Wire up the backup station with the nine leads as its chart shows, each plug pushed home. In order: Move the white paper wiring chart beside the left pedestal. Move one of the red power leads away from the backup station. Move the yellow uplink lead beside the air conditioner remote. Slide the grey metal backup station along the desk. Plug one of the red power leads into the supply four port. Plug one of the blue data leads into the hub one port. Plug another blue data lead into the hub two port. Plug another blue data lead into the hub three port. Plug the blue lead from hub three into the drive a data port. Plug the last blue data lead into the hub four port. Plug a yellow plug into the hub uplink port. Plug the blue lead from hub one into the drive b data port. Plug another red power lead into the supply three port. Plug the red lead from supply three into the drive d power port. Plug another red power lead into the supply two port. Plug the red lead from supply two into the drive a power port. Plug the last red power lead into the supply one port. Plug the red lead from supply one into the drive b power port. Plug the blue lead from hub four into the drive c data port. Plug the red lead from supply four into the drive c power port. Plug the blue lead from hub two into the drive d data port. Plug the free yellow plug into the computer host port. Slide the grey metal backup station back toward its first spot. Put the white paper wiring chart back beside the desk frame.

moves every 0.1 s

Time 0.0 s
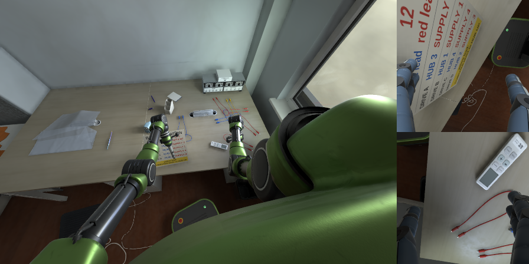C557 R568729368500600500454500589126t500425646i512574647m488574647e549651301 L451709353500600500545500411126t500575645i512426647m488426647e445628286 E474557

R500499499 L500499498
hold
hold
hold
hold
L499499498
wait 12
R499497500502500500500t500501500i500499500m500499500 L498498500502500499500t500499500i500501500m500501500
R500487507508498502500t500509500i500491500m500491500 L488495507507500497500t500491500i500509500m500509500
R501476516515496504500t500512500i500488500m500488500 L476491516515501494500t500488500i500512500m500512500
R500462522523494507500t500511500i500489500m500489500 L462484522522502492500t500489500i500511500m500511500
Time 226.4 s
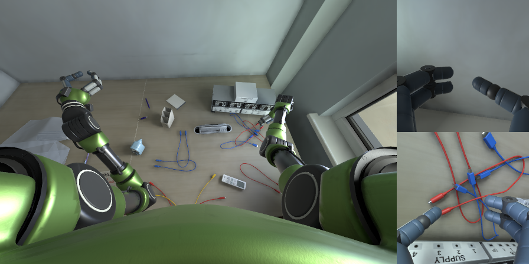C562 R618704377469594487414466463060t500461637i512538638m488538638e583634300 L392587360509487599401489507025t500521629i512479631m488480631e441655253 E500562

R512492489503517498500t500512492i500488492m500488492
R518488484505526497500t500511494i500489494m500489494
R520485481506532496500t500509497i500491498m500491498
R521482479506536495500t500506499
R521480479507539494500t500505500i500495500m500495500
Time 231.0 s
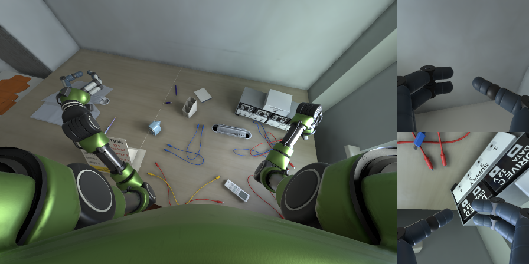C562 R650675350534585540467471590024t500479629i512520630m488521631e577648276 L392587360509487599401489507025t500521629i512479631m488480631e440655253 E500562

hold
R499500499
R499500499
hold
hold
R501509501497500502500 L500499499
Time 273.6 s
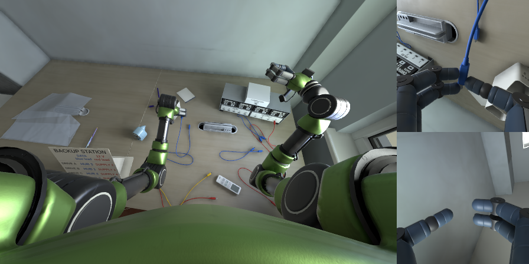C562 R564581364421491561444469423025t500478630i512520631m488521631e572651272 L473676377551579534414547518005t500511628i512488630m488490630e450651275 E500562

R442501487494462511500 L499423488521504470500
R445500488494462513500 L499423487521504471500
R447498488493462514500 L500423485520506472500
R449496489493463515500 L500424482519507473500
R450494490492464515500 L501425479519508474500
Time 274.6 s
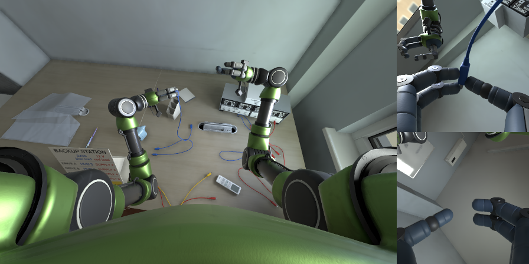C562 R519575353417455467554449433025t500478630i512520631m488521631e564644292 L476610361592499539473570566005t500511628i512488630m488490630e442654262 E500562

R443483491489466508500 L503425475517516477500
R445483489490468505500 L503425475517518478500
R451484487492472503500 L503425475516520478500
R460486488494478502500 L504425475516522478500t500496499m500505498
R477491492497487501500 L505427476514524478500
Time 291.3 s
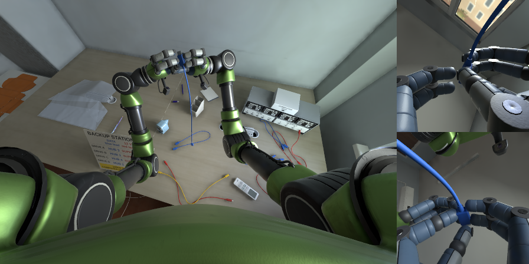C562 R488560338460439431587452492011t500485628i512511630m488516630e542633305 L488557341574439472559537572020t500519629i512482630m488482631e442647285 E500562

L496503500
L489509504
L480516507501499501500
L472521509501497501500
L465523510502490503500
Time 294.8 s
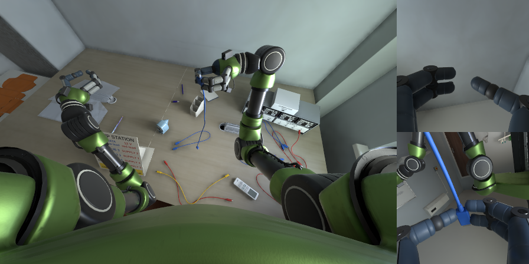C562 R500567324425495434565472429011t500485629i512511630m488516630e555637302 L392586360509487599401489508020t500519629i512482630m488482631e440655253 E500562

hold
hold
hold
hold
hold
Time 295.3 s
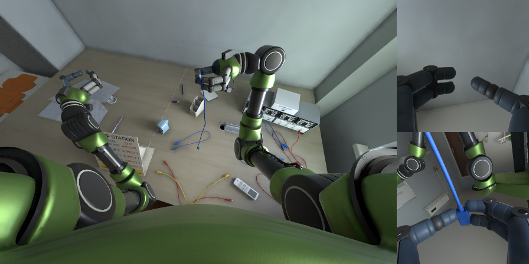C562 R500567324425495434565472429011t500485629i512511630m488516630e555637302 L392586360509487599401489508020t500519629i512482630m488482631e440655253 E500562

hold
hold
hold
hold
hold
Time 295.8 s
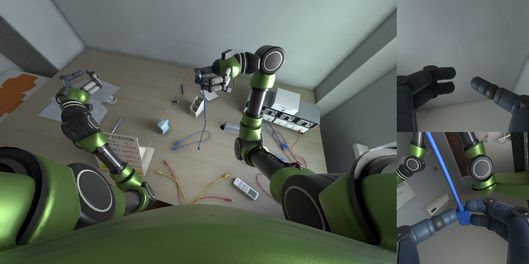C562 R500567324425495434565472429011t500485629i512511630m488516630e555637302 L392586360509487599401489508020t500519629i512482630m488482631e440655253 E500562

hold
hold
hold
hold
hold
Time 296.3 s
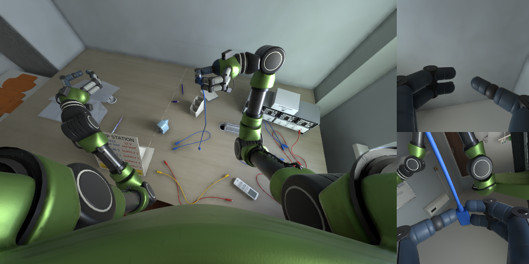C562 R500567324425495434565472429011t500485629i512511630m488516630e555637302 L392586360509487599401489508020t500519629i512482630m488482631e440655253 E500562

hold
hold
hold
hold
hold
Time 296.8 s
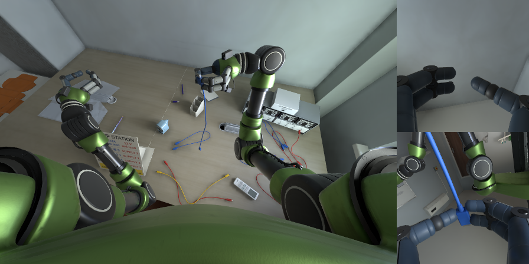C562 R500567324425495434565472429011t500485629i512511630m488516630e555637302 L392586360509487599401489508020t500519629i512482630m488482631e440655253 E500562

hold
hold
hold
hold
hold
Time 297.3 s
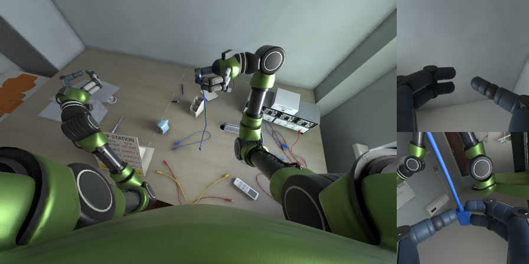C562 R500567324425495434565472429011t500485629i512511630m488516630e555637302 L392586360509487599401489508020t500519629i512482630m488482631e440655253 E500562

R502513500499501500500
R504528503498501500500
R511544508493503501500
R518552514487506501500
R528557520481509501500
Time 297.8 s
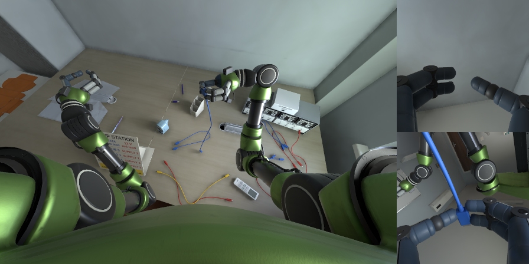C562 R505582328422487439561464429011t500485629i512511630m488516630e557644292 L392586360509487599401489508020t500519629i512482630m488482631e441655253 E500562

R535559525478512501500
R540558527478515500500
R542556528479518498500
R541552526483522492500
R539548525486526485500
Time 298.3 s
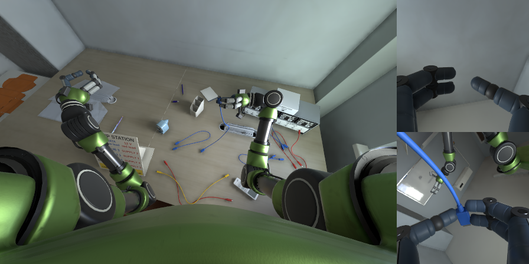C562 R520606341410474465543442431011t500485629i512511630m488516630e562651274 L392586361509487599401489508020t500519629i512482630m488482631e440655253 E500562

R539545525488530479500
R539543526489531476500
R540543528489532474500
R541544529488532473500
R543546531486531473500
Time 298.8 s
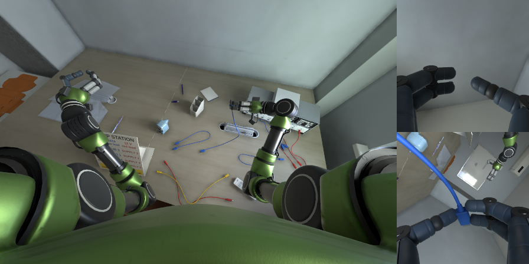C562 R540629356402512518479424439011t500485629i512511630m488516630e564653267 L392586361509487599401489508020t500519629i512482630m488482631e440655254 E500562

R544547532485530473500
R545548534484529473500
R546548535483528473500
R546549536482527472500
R546548537481525472500
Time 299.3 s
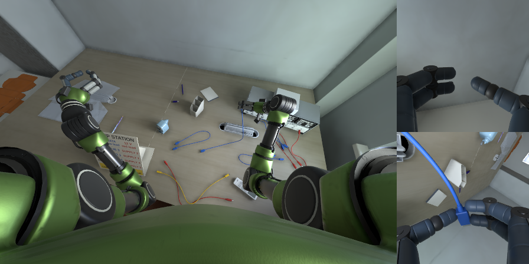C562 R561653373432556546430432479011t500485629i512511630m488516630e564652271 L392586361509487599401489508020t500519629i512482630m488482631e440655254 E500562

R545548537480523471500
R545548538479522471500i500490494m500492496
R543546537479519470500
R539543535479516471500
R531541529482512475500
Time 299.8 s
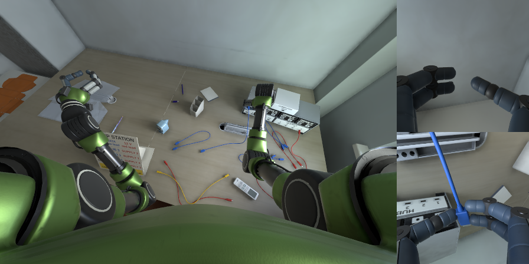C562 R582676389477591536407469520011t500485629i512511630m488515630e564645289 L392586361509487599401489508020t500519629i512482630m488482631e440655253 E500562

R523542521486509481500
R513546513491505488500
R505550506
R501552502499500497500
R499551500
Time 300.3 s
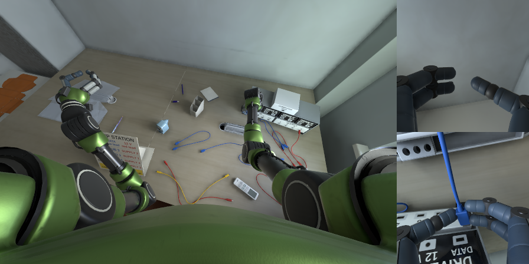C562 R588699394492596526405485528011t500485629i512511630m488515630e564640298 L392586360509487599401489508020t500519629i512482630m488482631e440655253 E500562

R498545500
R498536499
R499522499
hold
hold
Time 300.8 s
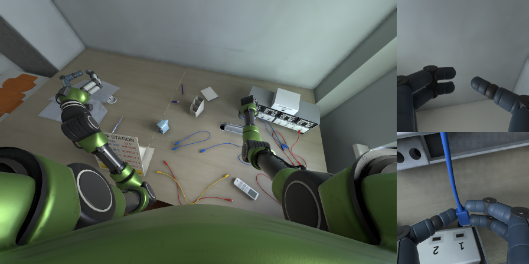C562 R587711394493596527405485528011t500485629i512511630m488515630e563639299 L392586360509487599401489508020t500519629i512482630m488482631e440655253 E500562

R500499499
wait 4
R500499500
hold
hold
hold
R501501500499516492500t500510494i500489493m500491495
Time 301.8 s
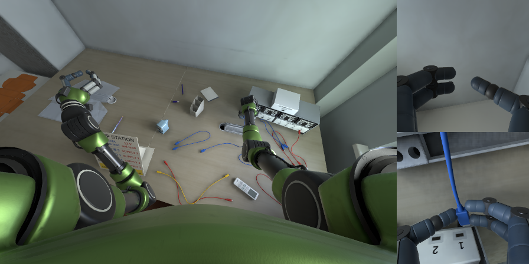C562 R587711394493596527405485528011t500485629i512511630m488515630e563639299 L392586360509487599401489508020t500519629i512482630m488482631e440655253 E500562

R502502501498529486500t500512493i500488492m500489494
R503501504499526487500t500513493
R504499506i500487492
R505499508m500489494
R506498509t500511495i500488493m500490495
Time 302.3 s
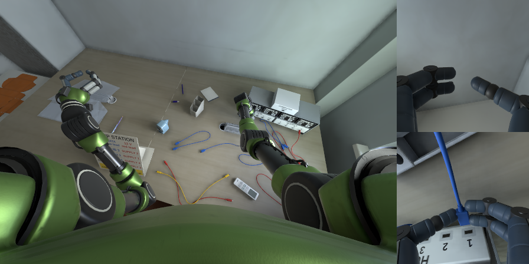C562 R589712396513596525415498553010t500486628i512511630m488515630e561631309 L392586360509487599401489508020t500519629i512482630m488482631e441655253 E500562

R505499508t500508496i500490494m500492496
R504498507
R503499506
R503498505
R502498504
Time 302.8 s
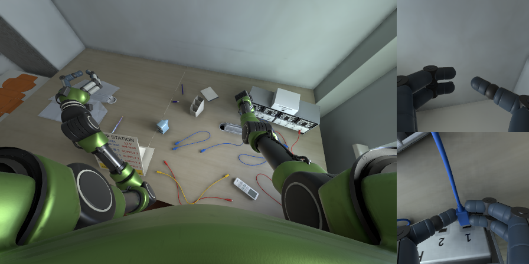C562 R591712400513596525415498553011t500485629i512511630m488515630e562625316 L392586360509487599401489508020t500519629i512482630m488482631e440655253 E500562

R502498503
R502498504
R503498505t500510495
R503498506t500511494i500489493m500491495
R503497505t500513493i500488492m500490494e504454533
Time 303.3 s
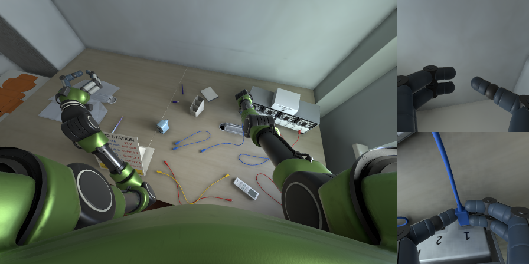C562 R592712402513596524415498553011t500485629i512511630m488515630e563619321 L392586360509487599401489508020t500519629i512482630m488482631e441655254 E500562

Ri500487492m500489495e503459528
Re502474517
Re501493505
Re501500501
Re501501501
